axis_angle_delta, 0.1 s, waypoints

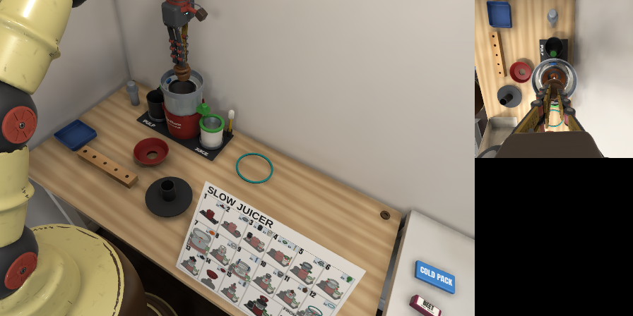R 757 72 334, 0 0 -100, 99 -13 0, 14. Base. Camera 8 -369 904, 61 17 -78, 37 -92 9

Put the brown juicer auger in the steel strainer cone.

position: 0.0 0.6 0.0; rotation: 0.34 -0.03 0.94 0.8; gripper: 0.0
base: 0.0 0.0 0.0
